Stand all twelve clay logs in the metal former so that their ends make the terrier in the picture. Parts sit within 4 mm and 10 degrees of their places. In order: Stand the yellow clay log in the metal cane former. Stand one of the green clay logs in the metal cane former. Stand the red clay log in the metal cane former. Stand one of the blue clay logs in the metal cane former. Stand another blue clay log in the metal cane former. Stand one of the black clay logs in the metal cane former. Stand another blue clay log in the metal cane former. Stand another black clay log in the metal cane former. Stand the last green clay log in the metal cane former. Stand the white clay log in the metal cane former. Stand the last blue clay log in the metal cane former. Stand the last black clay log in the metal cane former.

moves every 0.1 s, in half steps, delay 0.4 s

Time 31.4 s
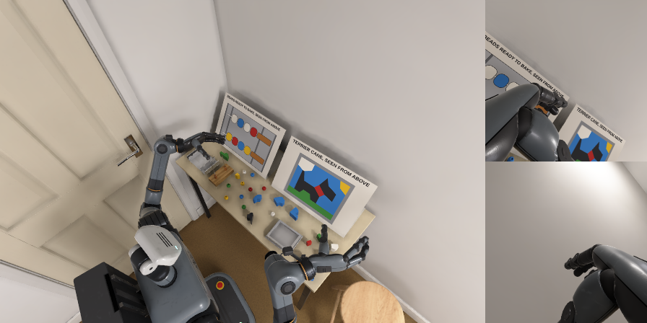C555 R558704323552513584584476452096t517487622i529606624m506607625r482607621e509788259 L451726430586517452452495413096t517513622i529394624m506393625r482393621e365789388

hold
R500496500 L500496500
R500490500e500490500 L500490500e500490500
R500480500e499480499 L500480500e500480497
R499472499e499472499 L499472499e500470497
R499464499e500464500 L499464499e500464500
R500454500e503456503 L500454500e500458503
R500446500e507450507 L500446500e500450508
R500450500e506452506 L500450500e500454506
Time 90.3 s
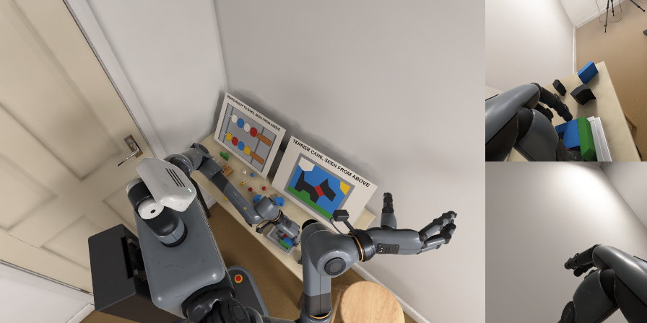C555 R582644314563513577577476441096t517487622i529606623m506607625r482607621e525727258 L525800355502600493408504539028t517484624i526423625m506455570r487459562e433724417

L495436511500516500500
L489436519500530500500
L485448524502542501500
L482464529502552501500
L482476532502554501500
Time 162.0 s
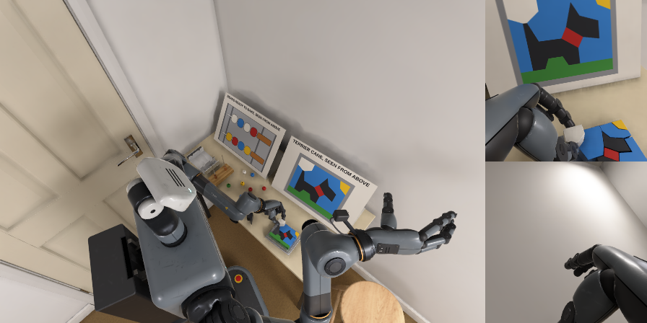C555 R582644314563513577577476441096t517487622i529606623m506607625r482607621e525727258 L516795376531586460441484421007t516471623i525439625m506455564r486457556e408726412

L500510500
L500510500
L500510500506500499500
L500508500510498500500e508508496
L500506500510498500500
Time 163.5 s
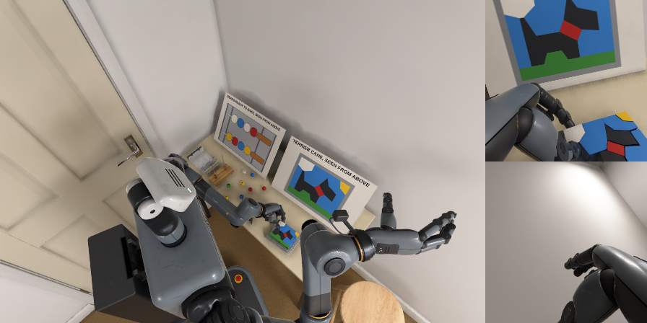C555 R582644314563513577577476441096t517487622i529606623m506607625r482607621e526727258 L516801376531589466442489419008t518472624i525440625m506455564r486457556e409729409

Lt501496499i500504499
Lt500501500i500499500
Li500499500
Lt500502500i500498500
Lt500502500i500498500
Lt501504500i501495500m500500501
Lt500504500i500495500m500501505r500501505
Lt500501500m500500506r500503506
Li500498500m500500506r500501506
Li500499500m500500506r500501505
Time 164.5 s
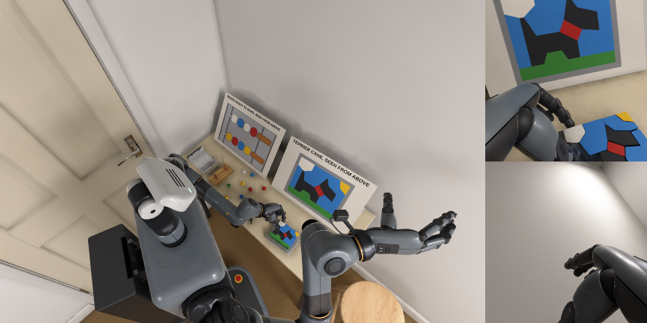C555 R582644314563513577577476441096t517487622i529606623m506607625r482607621e526727258 L516801376531589466442489419012t517475624i525437625m506455564r486457556e409729409

Li500499500m500500505r500501505
L500498500
L500490500m500500502
L500480500
L501466498502502501500
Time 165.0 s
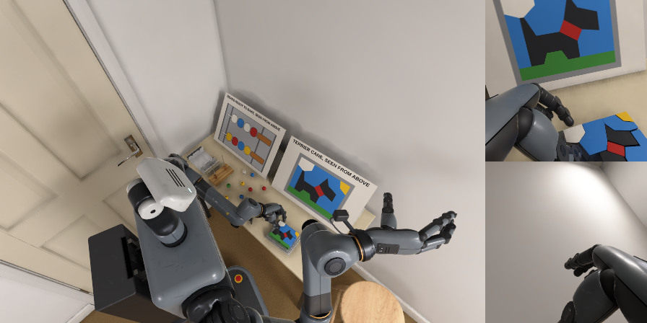C555 R582644314563513577577476441096t517487622i529606623m506607625r482607621e526727258 L516801376531589466442489419016t517476624i525432625m506456572r487459564e409729409

L504454495502504501500
L514460478505510504500
L526478454508520506500e545508506
L539490429513532509500e573518498
L548496414518540513500e593524488
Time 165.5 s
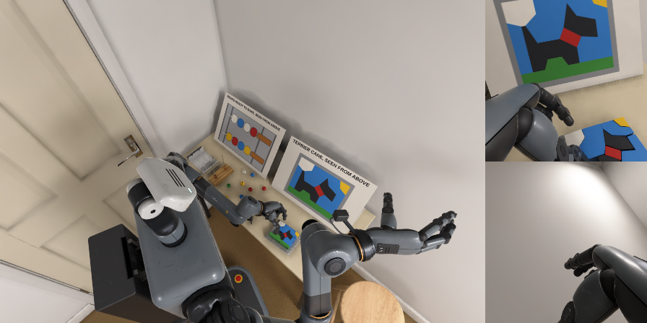C555 R582644314563513577577476441096t517487622i529606623m506607625r482607621e526727258 L517795375530589466441490420016t517476624i525431625m506456575r487460566e409728410

L553498403522542511500e604524476
L553498400523544509500e607520469
L552498397521546508500e607514461
L551498399523546506500e606508456
L551498399523544502500e602502451
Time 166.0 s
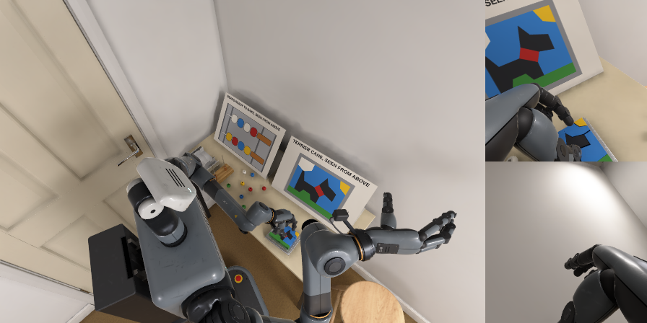C555 R582644314563513577577476441096t517487622i529606623m506607625r482607621e526727258 L526791359515595471423493437016t517476624i525431625m506456575r487460566e423731410

L549502402522544501500e594496445
L542512414519538501500e577492445
L534522433516530499500e556494449
L520524458510518497500e530498465
L508520481502508497500
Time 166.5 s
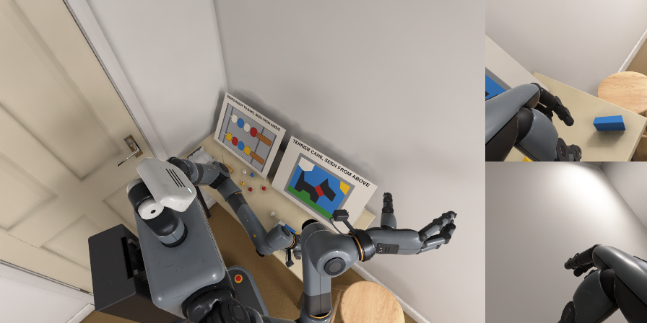C555 R582644314563513576577476441096t517487622i529606623m506607625r482607621e526727258 L540791332501599490404498472016t517476624i525431625m506456575r487460566e453734400

L501512496498502499500
hold
hold
L500500500500500500500
L500502500t500498500i500502500
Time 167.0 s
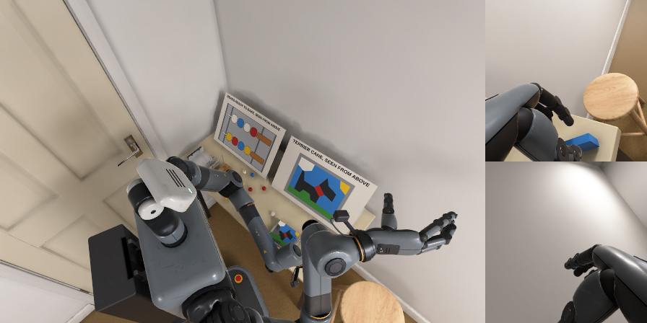C555 R582644314563513577577476441096t517487622i529606623m506607625r482607621e526727258 L547796320500600501400500492016t517476624i525431625m506456575r487460566e466733388

L500512503t500496499i500503499
L500524503500498500500t500499500i500501500
L499528502t499499500
L499524502
L499516502
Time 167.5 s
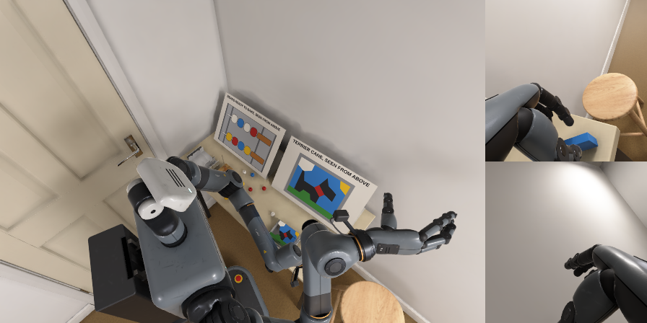C555 R582644314563513577577476441096t517487622i529606623m506607625r482607621e525727258 L546797320500600500400500492015t517476624i525432625m506456575r487460566e466733388

L500508500
L500504500
hold
hold
Lt500499500i500502500
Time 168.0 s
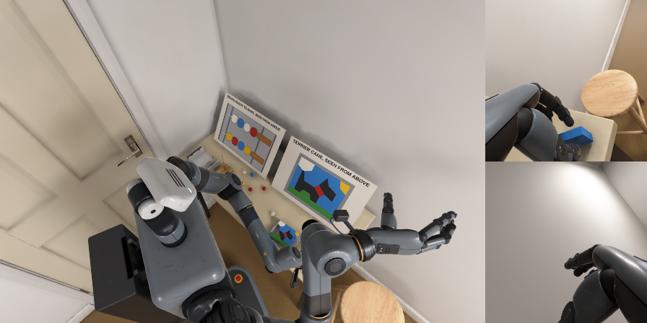C555 R582644314563513577577476441096t517487622i529606623m506607625r482607621e526727258 L546803321500600500400500491013t517474623i525433625m506456575r487460566e465734386

Lt500495500i499505500
hold
Lt500496500i499505500
Lt500496500i499505500
Lt500496500i499505500
Lt500496500i499506500
Lt500496500i499506500
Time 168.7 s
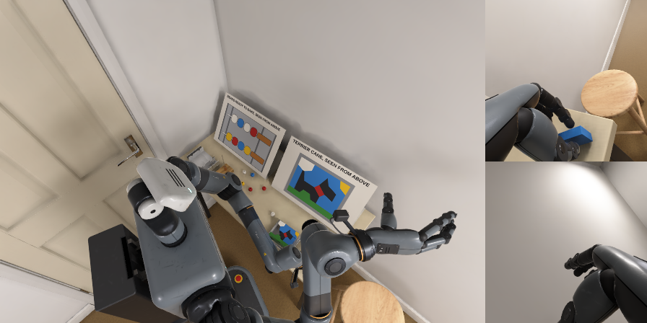C555 R582644314563513577577476441096t517487622i529606623m506607625r482607621e525727258 L546803321500600500400500491008t517471623i525436625m506456575r487460566e465735386

Lt501498499i500504498
Lt501493498i499507497m500500498r500500498
Lt502488496i499511495m500500497r500500497
L500490500
L500478500t502488496i499512495m500500497r500500497
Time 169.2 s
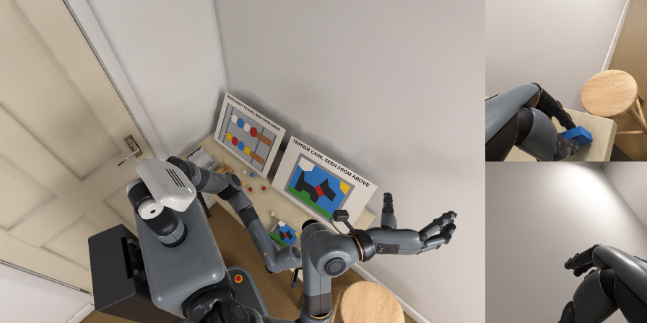C555 R582644314563513577577476441096t517487622i529606623m506607625r482607621e525727258 L546803321500600500400500491001t516467624i524442626m506456575r487460566e465735386

L494458508500502500500m500500497r500500497e501488526
L485442521500506500500t503489497m500500497e496482546
L467438545500512500500i499511496m500500497r500500497e478476571
L451444568500518500500e459468591
L439462584500522500500m500500497r500499497e440460600
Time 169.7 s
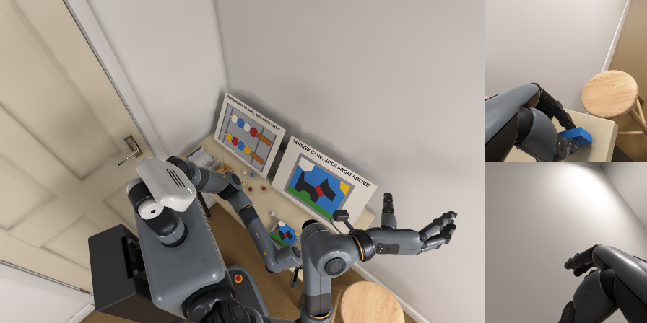C555 R582644314563513577577476441096t517487622i529606623m506607625r482607621e525727258 L546801321500600500400500491000t516465623i524443625m506456572r487460563e465734387

L433482592500524500500e429452599
L431494596500526500500m500500497r500499498e422442591
L431500596502526501500e419432582
L430502593500526503500e420424570
L432502591499524502500i499512495m500499499r500499499e422418560
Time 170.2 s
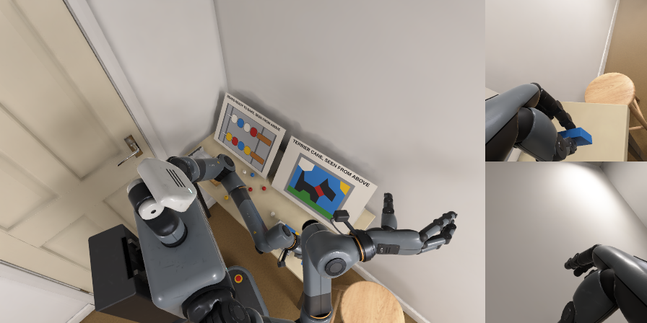C555 R582644314563513577577476441096t517487622i529606623m506607625r482607621e526728258 L536787334500600500400500504000t515465623i524443625m506456567r487460559e456727407

L440506580499522502500
L453514565500518500500
L472516539500510500500
L487514518
L497508508
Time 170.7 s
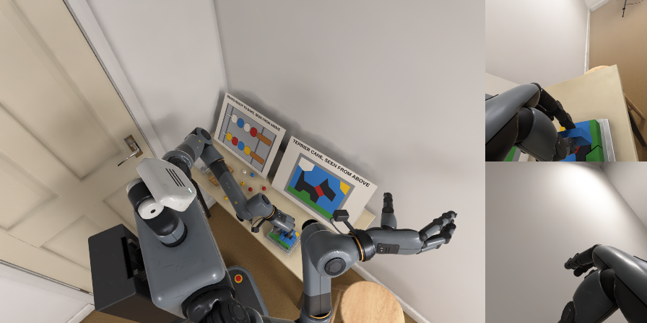C555 R582644314563513577577476441096t517487622i529606623m506607625r482607621e525727258 L517786359500600500404500527000t515465623i524443625m506456564r487458557e434708427

L500504503
hold
hold
hold
L498500499500496500500t505489497r500499500
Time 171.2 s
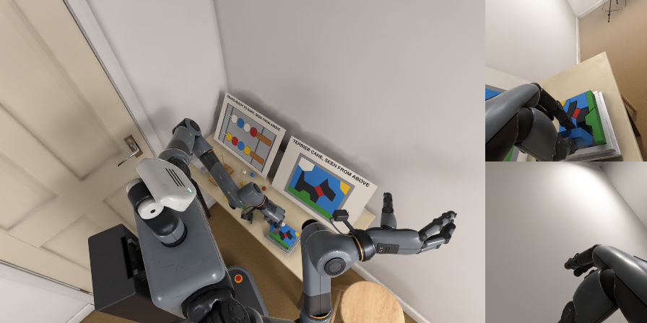C555 R582644314563513577577476441096t517487622i529606623m506607625r482607621e525727258 L510789369500600500406500535000t515465623i524444625m506455564r486458556e426701431

L498500499501490498500
L498504499500490497500
L500510500
L500512500
L500512500
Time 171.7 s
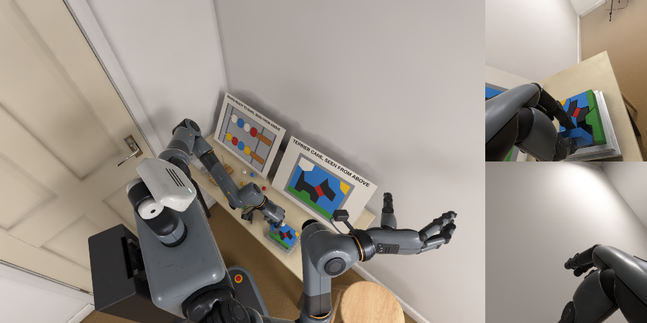C555 R582644314563513577577476441096t517487622i529606623m506607625r482607621e525727258 L510789369500600500406500533000t516466623i524444625m506455564r486457556e426702430

L501510498
L502510497
L502510497
L504510495
L504510495
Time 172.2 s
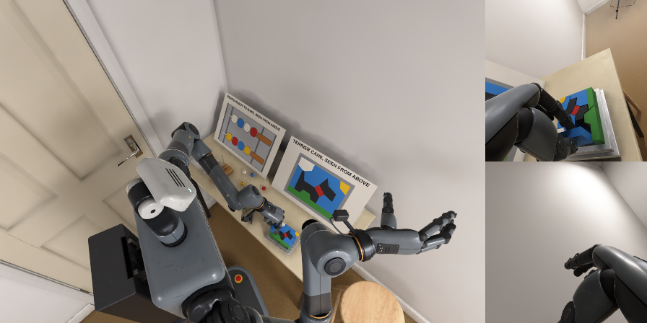C555 R582644314563513577577476441096t517487622i529606623m506607625r482607621e525727258 L510792369501600500405501530000t517466623i524443625m506455564r486457556e425705429

L500510497
L498512499
L500512500
L500510500
L498510499
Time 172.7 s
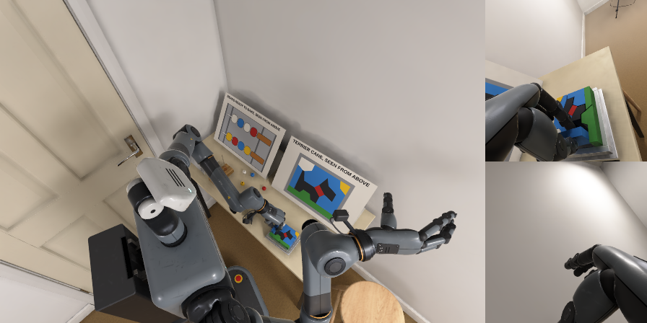C555 R582644314563513577577476441096t517487622i529606623m506607625r482607621e525727258 L511795368501600500405501530000t517466623i524443625m506455564r486457556e426707428

L498510499
L497510500
L497510500
L497508500
hold
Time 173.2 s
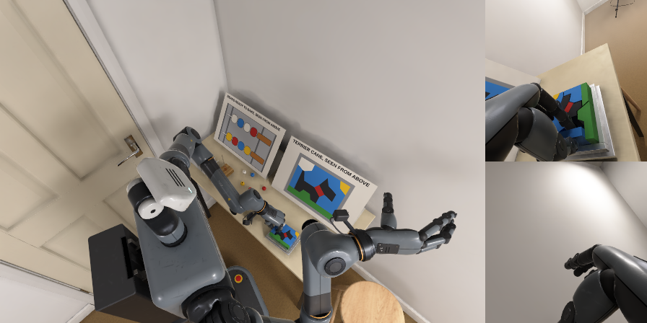C555 R582644314563513577577476441096t517487622i529606623m506607625r482607621e525727258 L511798368501600500405501530000t517466623i524443625m506455564r486457556e425710427

L498504499
hold
hold
hold
hold
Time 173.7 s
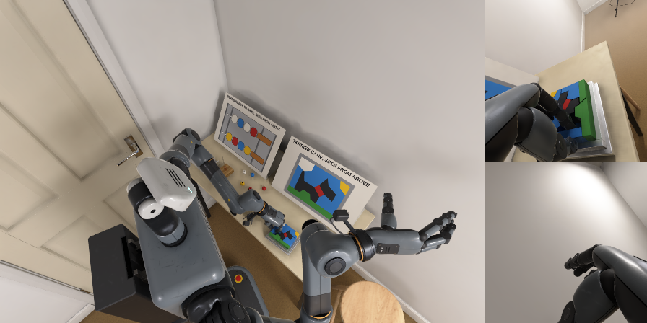C555 R582644314563513577577476441096t517487622i529606623m506607625r482607621e525727258 L510800368501600500405501530000t516466623i524443625m506455564r486457556e425711426

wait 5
L499498502500498500500
hold
L497500500
hold
hold
Lt503491498i499509497
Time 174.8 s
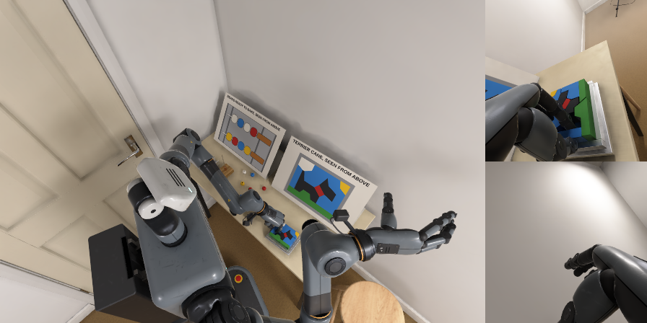C555 R582644314563513577577476441096t517487622i529606623m506607625r482607621e525727258 L510800368501600500404501529000t516466623i524443625m506455564r486457556e425711426

Lt501496499i500504499
Lt500501500i500499500
L499500502i500499500
Lt501502500i500499500
Lt500503500i500498500
Lt500505500i500496499
Lt500503500
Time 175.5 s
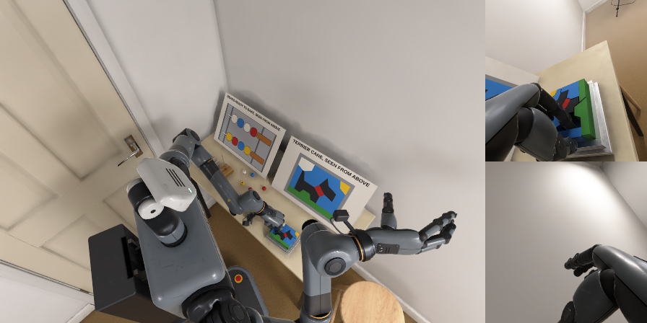C555 R582644314563513577577476441096t517487622i529606623m506607625r482607621e525727258 L510800368501600500404501529001t515466623i524442625m506455564r486457556e425711426

Lm500500501
Li500498500
hold
Li500498501
L500498500
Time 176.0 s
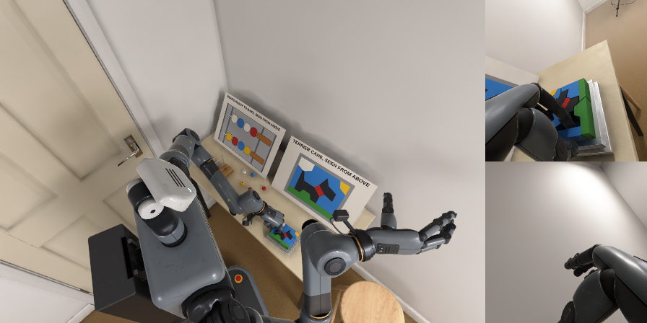C555 R582644314563513577577476441096t517487622i529606623m506607625r482607621e525727258 L510800369501600500404501529007t516470623i525438624m506455564r486457556e424711426

L500488500
L500474500
L500456500500502500500i500501500
L499440502500506500500m500501504r500501504
L493430503500520500500t501500500m500500506r500501505
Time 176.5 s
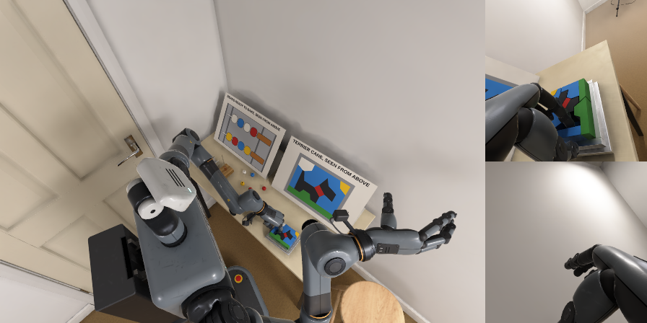C555 R582644314563513577577476441096t517487622i529606623m506607625r482607621e525727258 L510800369501600500404501529009t516471623i525436625m506455565r486457556e424711426

L488430506500536500500m500500506r500501505
L484438508500546503500m500500506r500501505
L483448510500550503500r500501505
L483456510499548502500m500501503r500501504
L483462510499546502500t500501500r500501503
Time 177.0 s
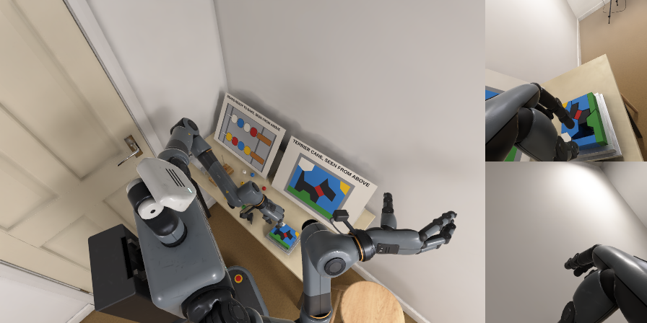C555 R582644314563513577577476441096t517487622i529606623m506607625r482607621e525727258 L509785369502600500408502539008t516471623i525436625m506456569r487458560e425701431

L485470507499540502500
L488476506499534502500e550418492
L490482507500530500500e554420487
L491484509502528501500e552428483
L490490510502528501500e538452485
